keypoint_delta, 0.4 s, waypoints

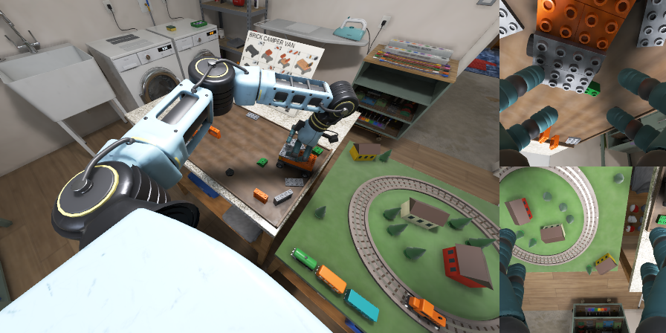R 443 106 194, 0 100 0, -76 0 65, 112, tips 19 -66 131, 19 66 131, -19 66 131, -19 -66 131. L 146 434 398, -34 93 10, -17 5 -98, 57, tips 19 35 118, 19 -39 122, -19 -30 115, -19 29 114. Base. Head 40 53. Camera 1407, 0 80 60, 100 0 0

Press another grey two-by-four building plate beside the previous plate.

R500500500i500500500m500500500 L496496485571504460469508428t500499499i500504495m500497502r500503502 B500500500
